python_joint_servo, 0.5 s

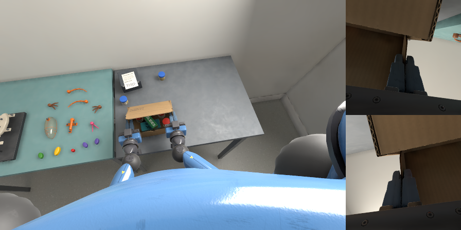R joints -40 -18 93 -82 -39 95, 466 -76 116, 96 -1 -28, 2 100 3, 6. L joints -25 -23 97 -87 -26 96, 465 141 117, 96 2 -27, -3 100 -3, 6. Torso joints 787. Base. Camera 91 -11 892, 43 -8 -90, -18 -98 0
right.servo_j([-0.691, -0.310, 1.626, -1.435, -0.679, 1.656])
right.gripper.move(0.006)
left.servo_j([-0.440, -0.396, 1.685, -1.517, -0.447, 1.675])
left.gripper.move(0.006)
torso.move(0.787)
base.move(0.000, 0.000, 0.000)

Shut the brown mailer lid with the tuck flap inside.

right.servo_j([-0.711, -0.323, 1.642, -1.428, -0.699, 1.655])
right.gripper.move(0.022)
left.servo_j([-0.446, -0.396, 1.686, -1.504, -0.454, 1.663])
left.gripper.move(0.000)
